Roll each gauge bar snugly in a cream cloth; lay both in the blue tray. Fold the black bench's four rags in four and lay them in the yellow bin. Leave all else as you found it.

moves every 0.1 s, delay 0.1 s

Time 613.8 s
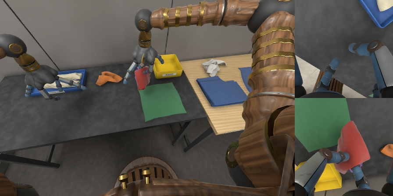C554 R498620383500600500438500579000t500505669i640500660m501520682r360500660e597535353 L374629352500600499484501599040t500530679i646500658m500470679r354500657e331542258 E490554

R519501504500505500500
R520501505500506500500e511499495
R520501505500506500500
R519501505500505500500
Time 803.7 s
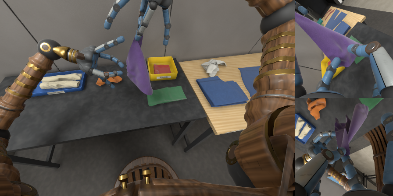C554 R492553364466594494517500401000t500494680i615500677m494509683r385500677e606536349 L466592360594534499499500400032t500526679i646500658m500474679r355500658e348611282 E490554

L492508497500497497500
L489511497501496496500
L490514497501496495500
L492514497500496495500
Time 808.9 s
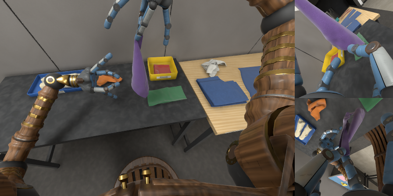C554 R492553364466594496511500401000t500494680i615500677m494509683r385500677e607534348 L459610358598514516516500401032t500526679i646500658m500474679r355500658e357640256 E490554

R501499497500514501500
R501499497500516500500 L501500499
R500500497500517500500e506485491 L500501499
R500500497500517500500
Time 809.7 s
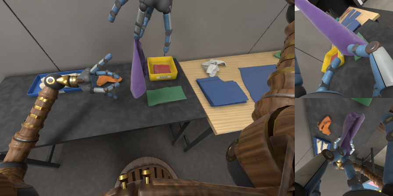C554 R492553363467594513462499408000t500495679i615500677m492508683r385500677e612523341 L458611358598514516516500401032t500526679i646500658m500474679r355500658e357640256 E490554

R498499497500517499500e493496502
R499499497500517499500 L499500499
R500499497500517500500e492496503 L500501499
R501498497500517500500e491501506
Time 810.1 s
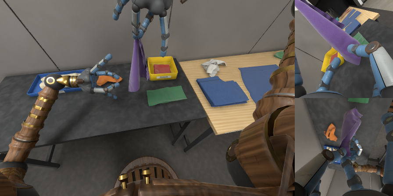C554 R492553363473594521438499421000t500496679i615500677m491507682r385500677e610520341 L458611358598514516516500401032t500526679i646500658m500474679r355500658e358641256 E490554

R501499497500517500500e490497504
R499500498501517500500e489497504 L501500499
R499500498500517500500e487500507 L500501499
R499499498500518500500
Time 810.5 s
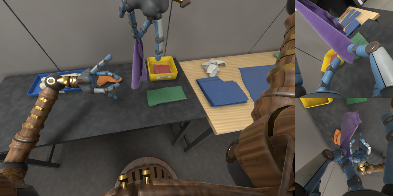C554 R492553362478594527422499438000t500496679i615500677m491507682r385500677e607519342 L458611358598514516516500401032t500526679i646500658m500474679r355500658e358641256 E490554

R499499498500518500500 L500500499
R500499497500517499500 L501500498
R500499497500517499500e487494503 L501500499
R500499498500517500500e484502509 L500501499
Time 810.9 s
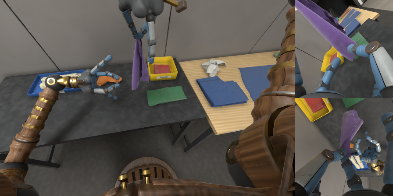C554 R492553362487594531408500462000t500496679i615500677m490507682r385500677e603514342 L458612358598514516516500401032t500526679i646500658m500474679r355500658e358641255 E490554

R499500499500517500500
R499500499500517500500
R500499497500517500500 L501500498
R500498497500517500500e485495503 L501500498
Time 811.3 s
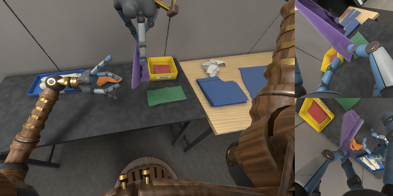C554 R491553362495594534401499488000t500497679i615500677m490507682r385500677e597511343 L458613358598514516516500401032t500526679i646500658m500474679r355500658e358641255 E490554

R499499498500517500500e482504509 L501501499
R499500500500517500500
R500500500500517499500
R500499498500518499500 L501500499
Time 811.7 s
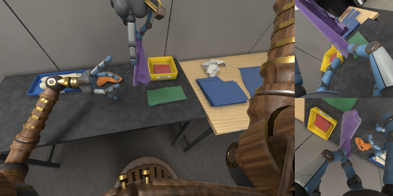C554 R491553362504594533401499514000t500497678i615500677m490507682r385500677e591509344 L458613358598514516516500401032t500526679i646500658m500474679r355500658e358641255 E490554

R500498498501518500500
R500499498501517500500 L500500499
R500499499500517500500e486500504 L501501499
R500499500500517500500e484509510 L501501499
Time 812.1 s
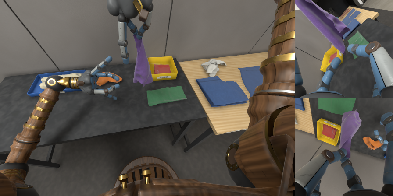C554 R491553362514594532409500541000t500497678i615500677m490507682r385500677e585503343 L458613358598514516516500401032t500526679i646500658m500474679r355500658e358642255 E490554

R499500501500517500500
R499500500500517500500 L501500499
R500499498500517500500 L501500498
R500499498500517500500 L501500498
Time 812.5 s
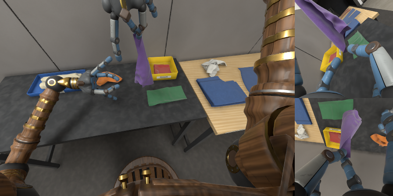C554 R490553362522594526423500564000t500497678i615500677m490507682r385500677e579504344 L458614358598514516516500401032t500526679i646500658m500474679r355500658e359642254 E490554

R501499500500517500500 L501500499
R501499501500517500500t500511493 L501501500
R500499500500517500500
R500500500500515500500 L501500499
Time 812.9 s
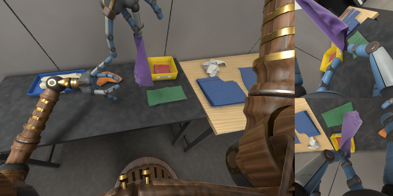C554 R490553362529594519445500584000t500497678i615500677m489507682r385500677e573500343 L457614358598514516516500401032t500526679i646500658m500474679r355500658e359642254 E490554

R500500499500512501500
R501499499500508501500
R502499499500505500500e496504504
R502499499500503500500 L501500499
